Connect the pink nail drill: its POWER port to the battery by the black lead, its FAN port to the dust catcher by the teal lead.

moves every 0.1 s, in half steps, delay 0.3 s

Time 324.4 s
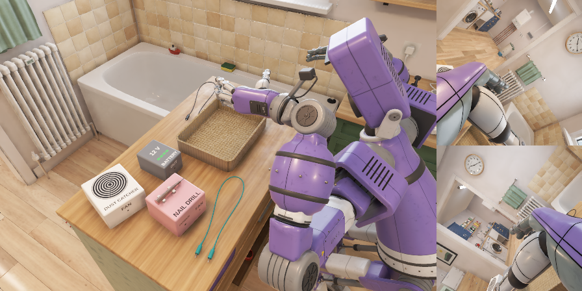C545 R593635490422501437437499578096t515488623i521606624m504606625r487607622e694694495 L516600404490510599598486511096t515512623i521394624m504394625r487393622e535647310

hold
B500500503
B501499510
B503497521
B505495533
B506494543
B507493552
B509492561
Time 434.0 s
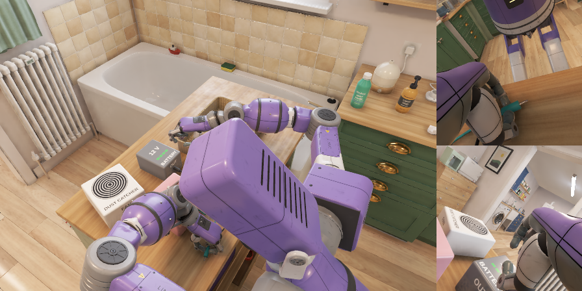C545 R461684433446584493417446490013t517527606i518567607m507543574r490541566e580663433 L491723356497599487402500522000t517465606i519444608m506456564r490459557e447645309

R389508468501494502500 L472470504504538511500
R389510468501494502500e391506489 L465480498504538511500
R389510468e390502480 L461488494505538509500e508482503
R387508468502496499500e386504471 L460492490505540509500e504480499
R389508468500494500500e385512458 L460494490508540510500
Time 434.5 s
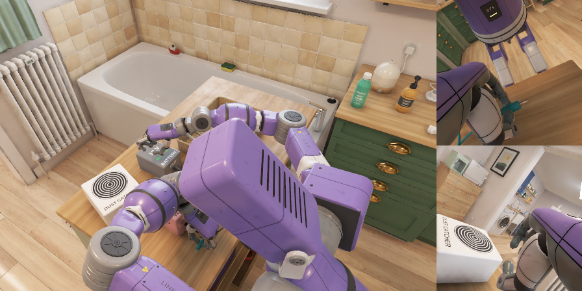C545 R434686424447584490417446485013t517527606i518567607m507543574r490541566e553665433 L485714356486599492413492548001t517465606i519444608m506455563r490457556e450639312

R390514470501494502500e386516448 L459496488508540510500
R397520471501496502500 L457498489507538508500
R421532479503498501500 L457500489507538508500
R452540486501498502500 L459500488509538507500
R480530497 L460500492511538506500
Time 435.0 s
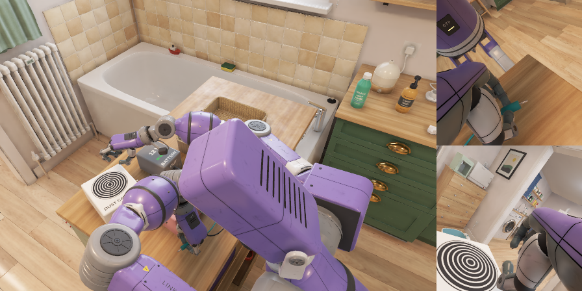C545 R406689416447584487418446481013t517527606i518567607m507543574r490541566e524668421 L474713354478597505436482575001t517465606i519444608m506455563r490457556e451635309

R494514500 L457500495511540506500
L458500501510538505500
L459500505510538505500
R500500500 L461500511510538503500
L462500517510538503500
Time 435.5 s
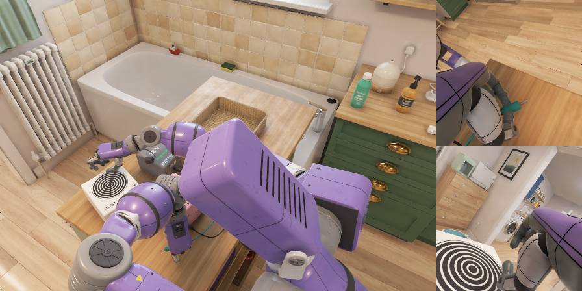C545 R400695414447584487419445480013t517527606i518567607m507543574r490541566e517672415 L463713353478595522466472590001t517465606i519444608m506455562r490457556e448634303

L464500523511538502500e495500487
L467500526511538502500e496500489
L470500529513538499500e496500489
L474502532513538499500e494506490
L472502534513540499500
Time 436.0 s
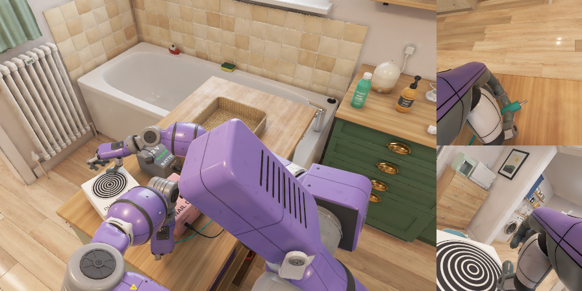C545 R400695414447584487419445480013t517527606i518567607m507543574r490541566e517672415 L453713358486592537499462593001t517465606i519444608m506455562r490457556e446634299

L472500534512540498500
L472500532511538496500
L474502532511538496500
L472502532511538496500
L469504531511538496500
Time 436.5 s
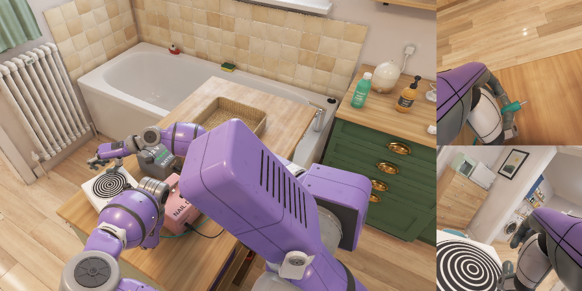C545 R400695414447584487419445480013t517527606i518567607m507543574r490541566e517672415 L447713367503588548529453583001t517465606i519444608m506455562r490457556e444637296

L465508526511540496500
L463512521510538494500
L465516520509532495500
L467516526507528495500
L472512528
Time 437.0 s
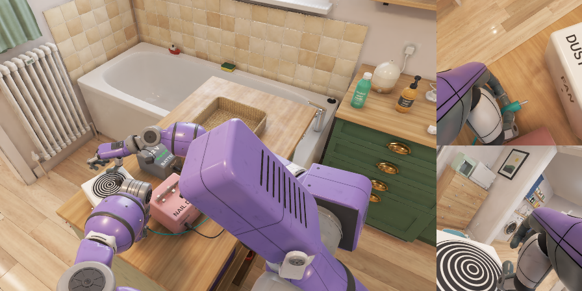C545 R400695414447584487419445480013t517527606i518567607m507543574r490541566e517672415 L439715374525582551553444564001t517465606i519444608m506455562r490457556e442643294

L480506525502506499500
L490500512
L497500503500500500500
L500500500
hold
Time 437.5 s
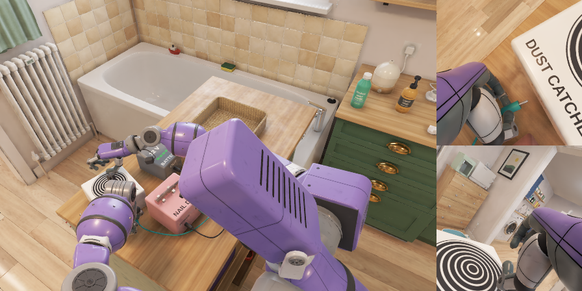C545 R400695414447584487419445480013t517527606i518567607m507543574r490541566e517672415 L433717380533580550559441555001t517465606i519444608m506455562r490457556e442648297

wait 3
R500510500 L495500504
R500520500 L490500508
R500522500 L487500511
R500516500 L489498511
R500514500 L490498512
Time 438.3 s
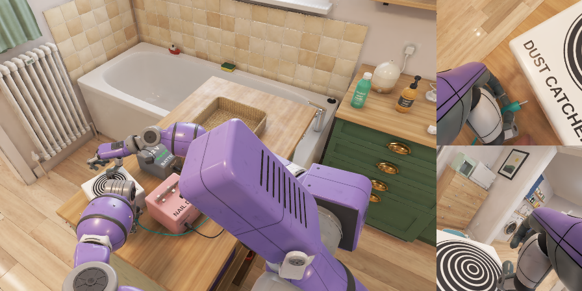C545 R400696414447584487419445480013t517527606i518567607m507543574r490541566e517673415 L432717380533580550559441555001t517465606i519444608m506455562r490457556e442648298

R500514500 L492498512
R500514500
hold
Rt500498501
L497500503
